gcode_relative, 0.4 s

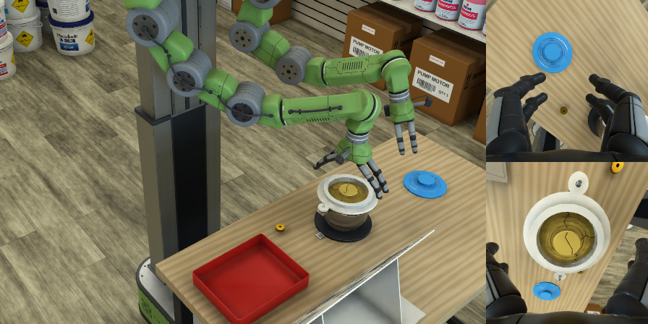R 522 140 997, 0 0 -100, -98 -20 0, 126, tips 18 -101 127, 18 102 129, -18 102 129, -18 -101 129. L 520 397 1017, 30 13 -95, 65 -75 10, 66, tips 18 41 147, 18 -41 147, -18 -41 146, -18 41 146. Base. Camera 1319 -942 2049, -60 52 -60, 64 77 2

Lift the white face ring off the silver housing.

T1 G91 G1 X-0.4 Y0.1 Z-26.2
T1 M100 (thumb) 0.0 16.0 12.7
T1 M100 (index) 0.0 -16.6 10.7
T1 M100 (middle) 0.0 -16.7 10.6
T1 M100 (ring) 0.0 17.3 11.1
T2 G91 G1 X0.0 Y0.0 Z0.0 A0.0 B0.0 C0.0 S66.5
